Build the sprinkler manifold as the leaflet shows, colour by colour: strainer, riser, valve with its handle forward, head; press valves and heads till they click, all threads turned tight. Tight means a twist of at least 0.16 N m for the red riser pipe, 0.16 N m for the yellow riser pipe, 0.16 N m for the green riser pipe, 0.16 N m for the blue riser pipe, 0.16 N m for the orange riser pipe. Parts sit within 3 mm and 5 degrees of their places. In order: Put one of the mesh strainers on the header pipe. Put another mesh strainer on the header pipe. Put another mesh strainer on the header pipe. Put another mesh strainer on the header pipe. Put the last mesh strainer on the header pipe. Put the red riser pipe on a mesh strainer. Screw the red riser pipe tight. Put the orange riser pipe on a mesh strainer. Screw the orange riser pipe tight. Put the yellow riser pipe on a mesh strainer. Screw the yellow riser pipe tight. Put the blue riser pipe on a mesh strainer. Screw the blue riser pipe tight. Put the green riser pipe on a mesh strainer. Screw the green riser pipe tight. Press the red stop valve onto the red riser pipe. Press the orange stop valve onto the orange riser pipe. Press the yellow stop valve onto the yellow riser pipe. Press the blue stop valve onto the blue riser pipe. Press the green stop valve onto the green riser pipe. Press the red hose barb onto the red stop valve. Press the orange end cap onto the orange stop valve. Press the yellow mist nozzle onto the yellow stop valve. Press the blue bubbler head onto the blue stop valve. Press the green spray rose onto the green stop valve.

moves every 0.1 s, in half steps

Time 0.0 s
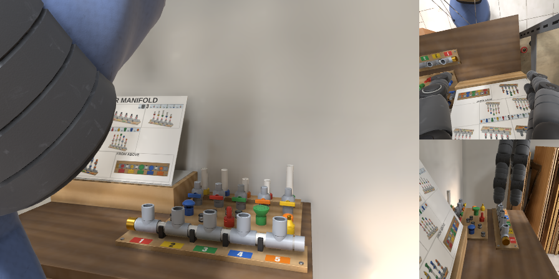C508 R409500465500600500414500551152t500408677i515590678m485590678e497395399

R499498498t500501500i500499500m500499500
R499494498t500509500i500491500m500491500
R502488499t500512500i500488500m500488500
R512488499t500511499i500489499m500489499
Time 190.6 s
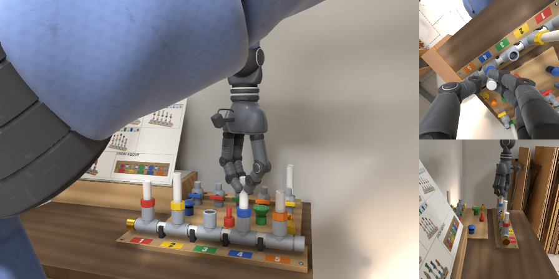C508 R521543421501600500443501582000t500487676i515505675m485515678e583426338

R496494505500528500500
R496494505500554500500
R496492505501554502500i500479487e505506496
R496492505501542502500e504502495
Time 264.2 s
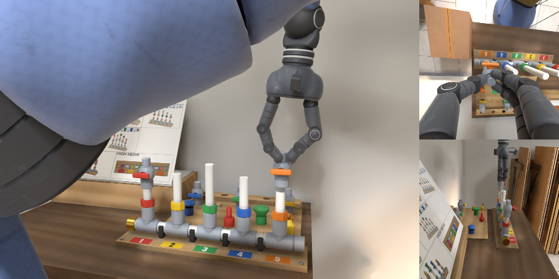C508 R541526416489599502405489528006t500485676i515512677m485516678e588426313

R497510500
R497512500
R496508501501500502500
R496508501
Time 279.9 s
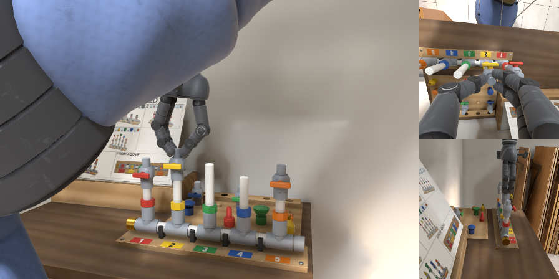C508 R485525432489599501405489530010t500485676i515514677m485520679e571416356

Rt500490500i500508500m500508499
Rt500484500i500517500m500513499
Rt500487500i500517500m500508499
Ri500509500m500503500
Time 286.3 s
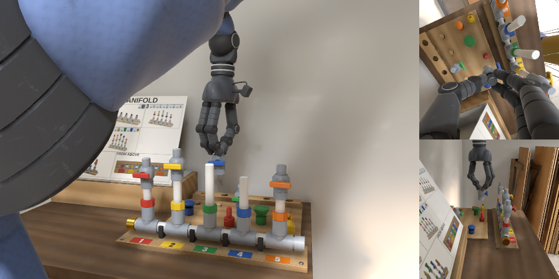C508 R510527453495600494433492426007t500486676i515517678m485516678e557406365

R533448415e530478417
R534448416494498502500t500513494i500488495m500488495e527480414
R534450416e526484415
R533456417496498501500e526488415
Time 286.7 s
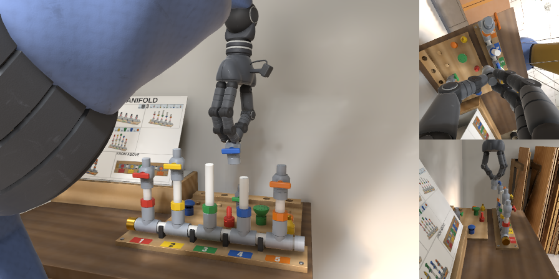C508 R517517434493599492434489425007t500486676i515517678m485515678e563402344

R529476423e524496426
R524496436496500501500e523506445
R513512465e517512477
R503520490e511512502
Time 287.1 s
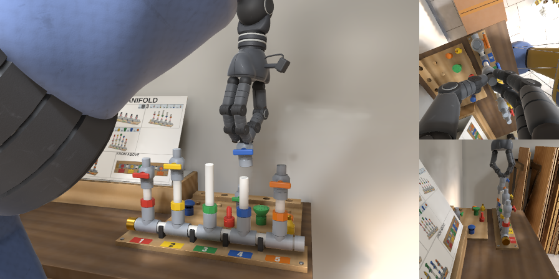C508 R522517423493599490435488425007t500486676i515517678m485515678e568402331

R497518500
R496508498
R496502498
hold
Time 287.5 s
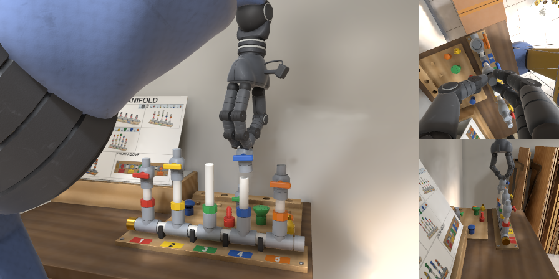C508 R522519423493599490435487425007t500486676i515517678m485515678e569403332

hold
hold
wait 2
R501504502496500508500
R504512505494502515500
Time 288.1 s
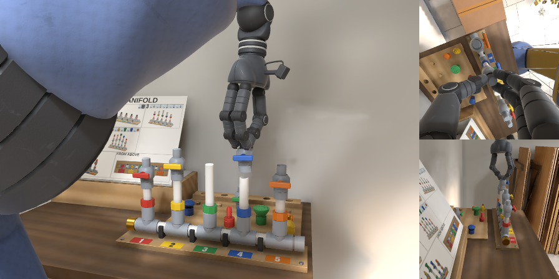C508 R522520423490599489435485426007t500487676i515517678m485515678e570404333

R502514503494502512500
R498510501
R494510499
R494508499
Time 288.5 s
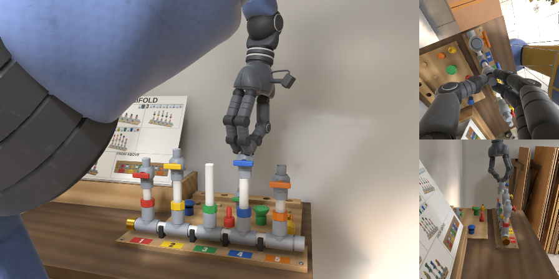C508 R523523424485598486435479427007t500487676i515517678m485515678e572408334

R496508498
hold
hold
R497500500t500515493i500486494m500487495
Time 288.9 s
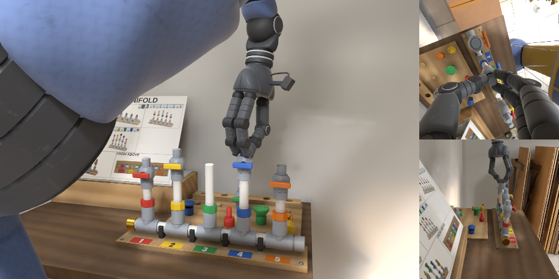C508 R522524424485598486435479427007t500487676i515517678m485515678e573408335

R497502500t500516493i500485494m500486495
R500506500i500484494
R500512500
R498514501
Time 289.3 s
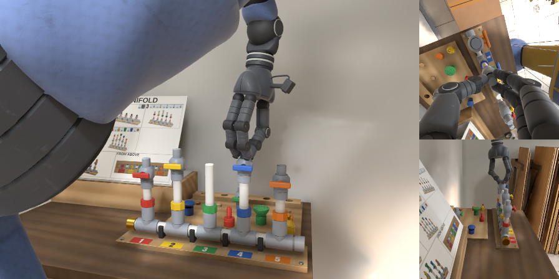C508 R523525424484598486435479427007t500487676i515517678m485516678e573409335

R498512501m500485494
R499516498
R500520500e506508501
R500522500t500517492i500485494e504508502
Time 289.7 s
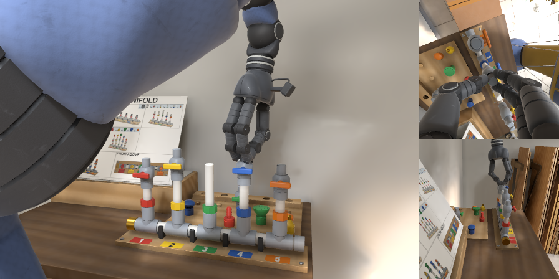C508 R523527424484598486435479427007t500488675i515518678m485516678e573410336

R500520500e507510502
R500522500e510512503
hold
hold
R499512498
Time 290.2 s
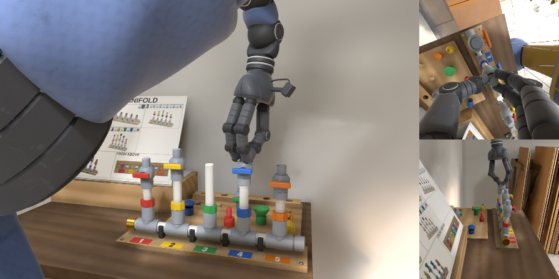C508 R523527424484598485435478427007t500488675i515519678m485517678e573410336

R499504498
R499494498
R499488498
R497486500
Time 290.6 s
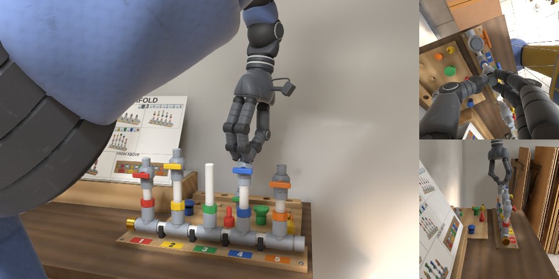C508 R523527424484598486435479427006t500488675i515517678m485516678e573410335

hold
hold
Ri500486495m500485494
hold
hold
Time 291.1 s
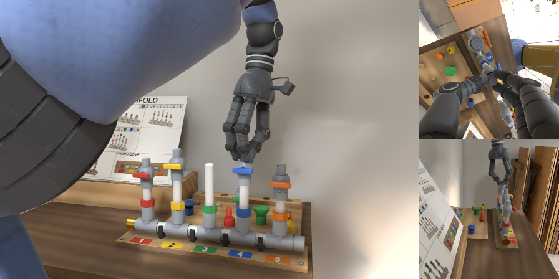C508 R523526424485598486435480427006t500488676i515517678m485515678e573409335

Rt500509496i500493497m500493497
Rt500499500i500500499m500501500
Rt500498500i500502500m500502500
Rt500497500i500503500m500503500
Rt500497500i500503500m500503500
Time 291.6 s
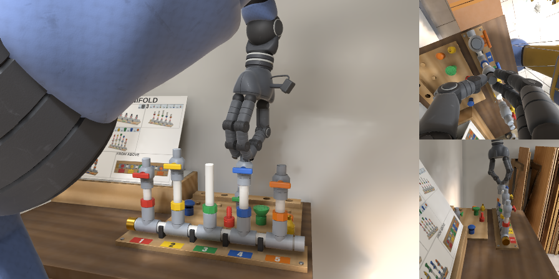C508 R523525424485598486435480427011t500485676i515520678m485518678e573409335

Rt500491500i500507500m500507500
Rt500485500i500514499m500513499
Ri500510500m500510500
Ri500504500m500506500
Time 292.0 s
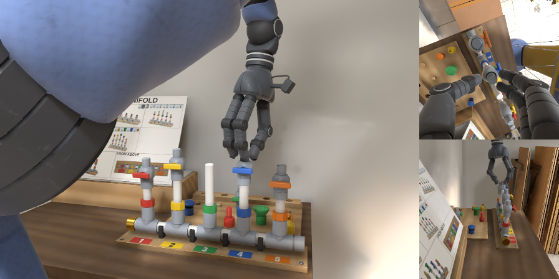C508 R523525424485598486435480427035t500472676i515531678m485529678e573409335

hold
R497488500
R497472500
R497460512502506499500t500499501e489484496
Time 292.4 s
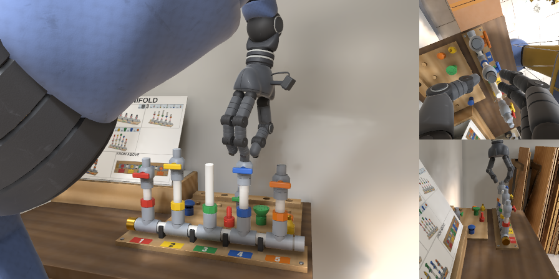C508 R523523424485598486435480427038t500469676i515530678m485530678e572408334

R497456535502518496500e484484509
R499474561502528496500e487498532
R501508580502538496500e494516552
R502532589502546493500
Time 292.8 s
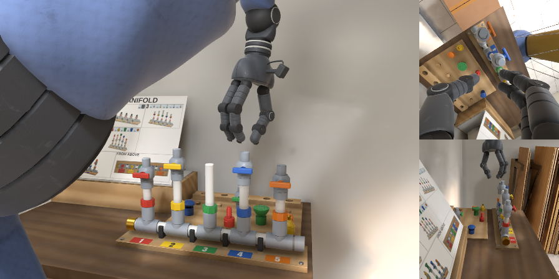C508 R523519437485598491421482441039t500468677i515530678m485530678e569406341

R501540587504550492500
R499542584506552491500
R499544584506552491500e496536568
R499544584504554492500e489536574
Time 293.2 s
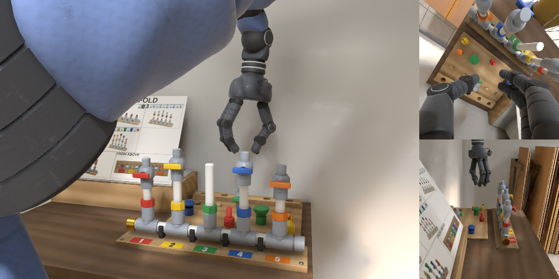C508 R525528456489599497404489476039t500468677i515530678m485530678e568414357

R500546586501554492500e485538577
R500550586501550492500e481542580
R499552581501546492500
R501554567501540492500
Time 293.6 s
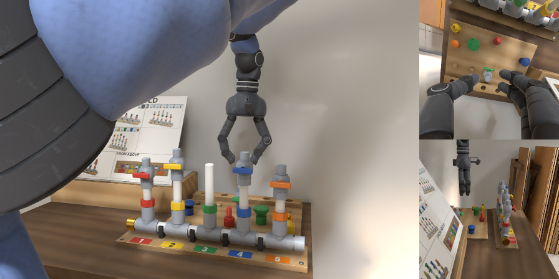C508 R525540475494600499401494514039t500468677i515530678m485530678e563422375

R499556548501530494500
R498548527502518496500
R497534510503508498500
R497518500
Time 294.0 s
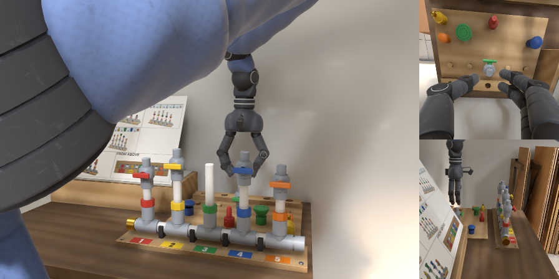C508 R526550482497600500404497529039t500468677i515530678m485530678e562429383

R498510497
R497504500
R497500500
Re495500504
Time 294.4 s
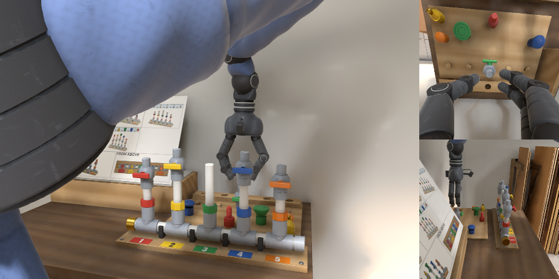C508 R526552482497600500404497529039t500468677i515530678m485530678e563430383

hold
hold
hold
hold
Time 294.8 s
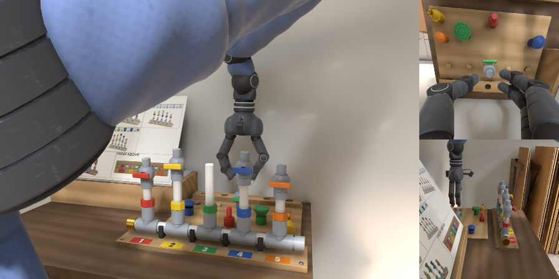C508 R526552482497600500404497529039t500468677i515530678m485530678e562430383

R499514498t500506500i500495500m500495500
R499530498
R499534498t500506500i500495500m500495500
R499530498t500506500i500495500m500495500
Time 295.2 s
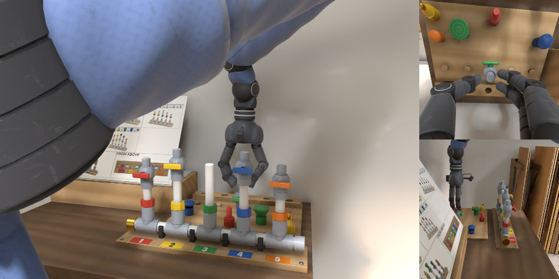C508 R526559482497600500404497529028t500475677i515525678m485525678e563433384

R497522500t500506500i500495500m500495500
R497514500t500506500i500495500m500495500
R497504500t500506500i500495500m500495500
Rt500506500i500495500m500495500
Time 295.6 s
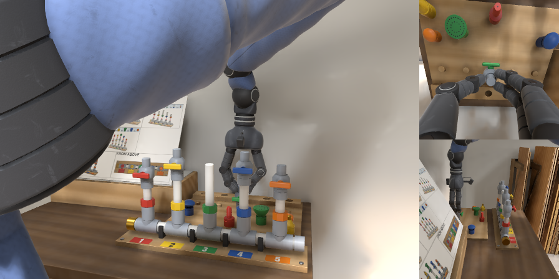C508 R526562482497600500404497529014t500482677i515519678m485519678e564436385

Rt500506500i500495500m500495500
R497498500t500506500i500495500m500495500
Rt500502499i500499499m500499499
Rt500507497i500495498m500495498
Rt500512494i500491496m500490496
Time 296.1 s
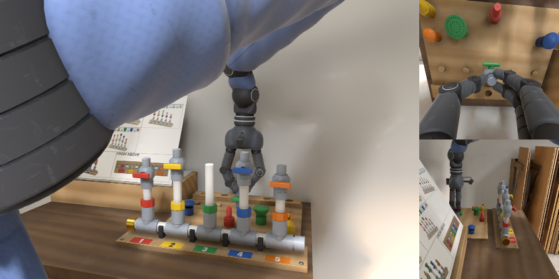C508 R526562482497600500404497529010t500485677i515517678m485518678e564436385

Rt500516492i500487495m500487495
hold
Rt500514494m500486495
hold
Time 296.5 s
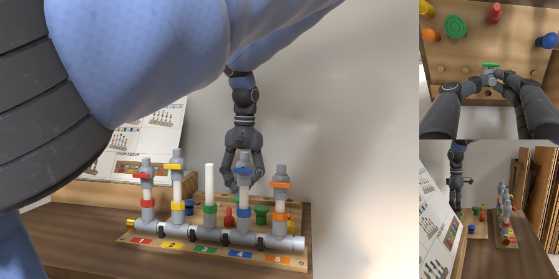C508 R526562482497600501404497529008t500487676i515517678m485518678e564436385

hold
R499492498
R499482498
R499466498e490480497
R497450492e491472492
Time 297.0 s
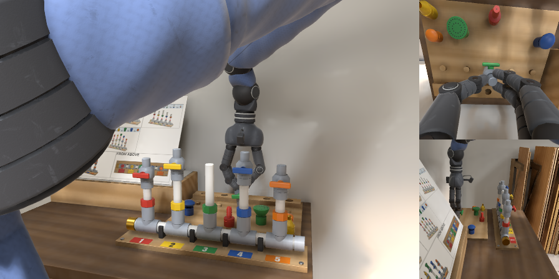C508 R526559482497600501404497529006t500487676i515516678m485517678e564433384

R486436475500500500500e499466476
R480426457
R474424439500500503500
R469426430
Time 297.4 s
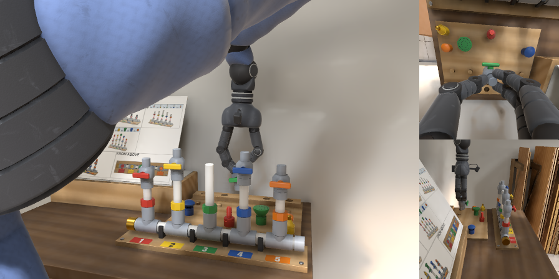C508 R522544474496600501405496529006t500487676i515516678m485517678e565425374

R469430426498498504500e518466438
R466432425499498506500e517468437
R467434424499498506500e519472435
R467434424e519476435
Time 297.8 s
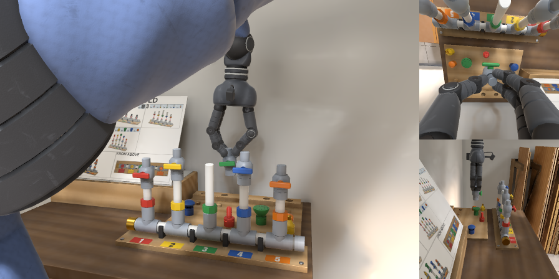C508 R516529457493600502404493528006t500487676i515516678m485517678e569417359

R466432423498498504500e516476435
R466434423499498506500e515480433
R466436423e512480433
R466440423498500504500e510484437
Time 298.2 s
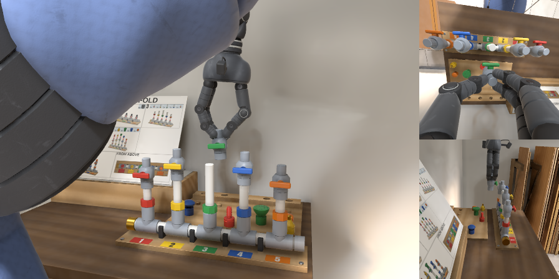C508 R509515440491600503404490527006t500487676i515516678m485517678e572411344

R468458429498500504500e514494446
R472482441e517502459
R483506465e514510482
R492518489e512514499
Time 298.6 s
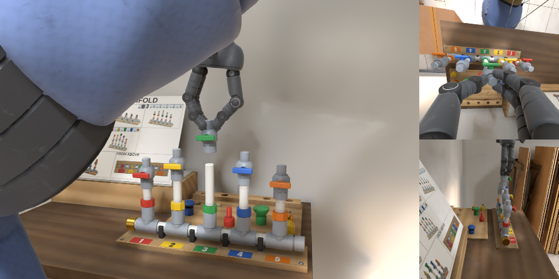C508 R503510428489599503404489527006t500487676i515516678m485517678e574410335

R496516498e508512504
R497508500498498501500e507510502
Re506508498
R496498498m500486494
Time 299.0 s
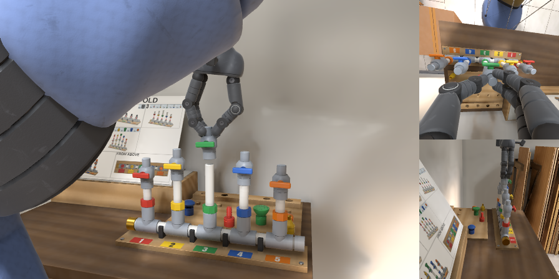C508 R503513428488599502404488527006t500487676i515516678m485517678e575411336

hold
hold
hold
hold
R502504499499500506500
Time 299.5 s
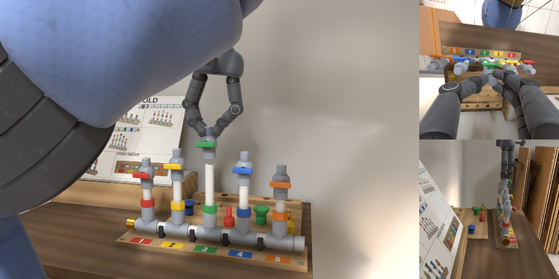C508 R503513428488599502404488526006t500487676i515516678m485517678e575411336

R506510498500500510500
R506512498500500507500
R502510499
R496510501
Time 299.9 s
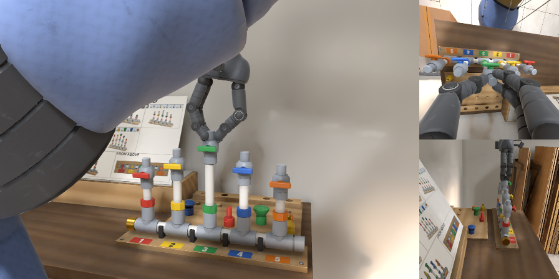C508 R505516427483599502405483526006t500487676i515515678m485517678e578416334

R494510499
hold
hold
R497508500500500500500
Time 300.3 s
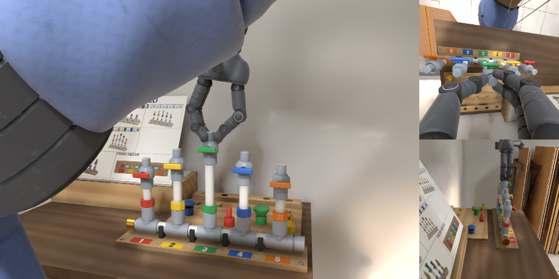C508 R505516428483599502405483526006t500487676i515515678m485517678e579416334

hold
R496506498
R496498498t500512495m500485494
R496490498
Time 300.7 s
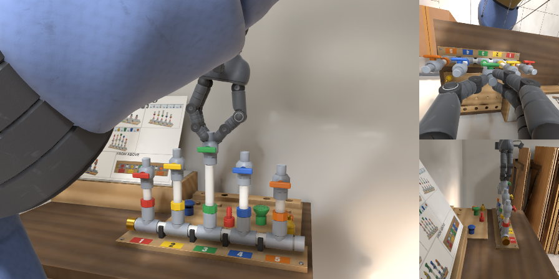C508 R505516428483598502405483526006t500487676i515516678m485517678e579417334

R496480498
R496476498e496488491
R496484498
hold
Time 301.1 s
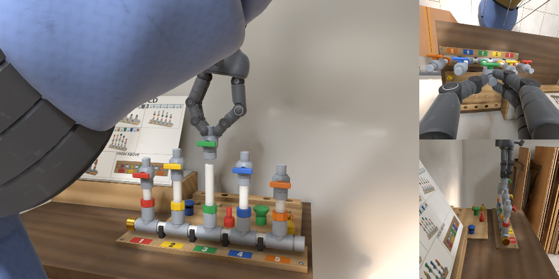C508 R504513427483599502405483526006t500487676i515515678m485517678e578414333

hold
hold
hold
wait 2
R497504500
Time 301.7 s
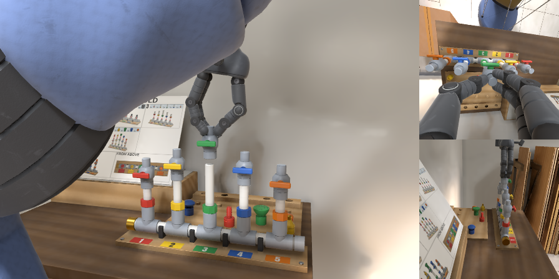C508 R504513427483599502405483526006t500487676i515515678m485517678e578414333

R497512500501498502500
R498512497
R498510497
R497508500
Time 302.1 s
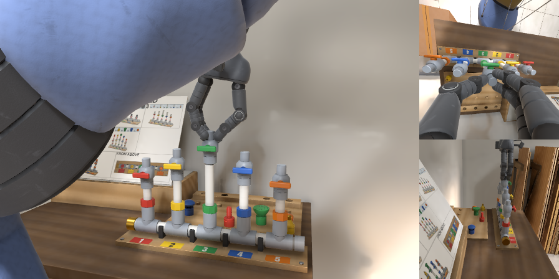C508 R505516427482598502405482525006t500487676i515515678m485517678e579416333

R496510501
hold
hold
hold
R497500500t500515494i500486495m500483493
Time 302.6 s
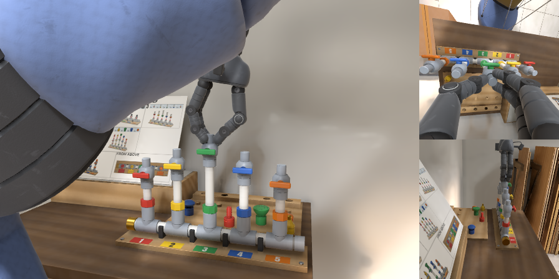C508 R504517427482598502405482525006t500487676i515515678m485517678e579417334

R497502500t500515493i500485494m500482492
R499508498
R499512498
R499514498
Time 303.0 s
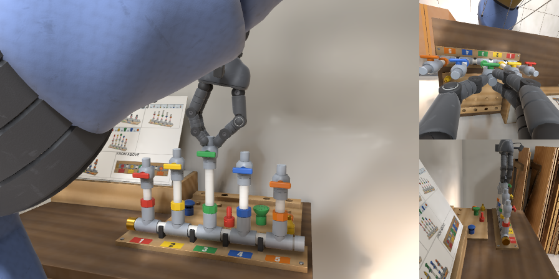C508 R504519427482598502405482525006t500487676i515515678m485517678e580418334

R499514498
R499516498
R500520500
R500524500t500518492i500486495m500485495e502506506
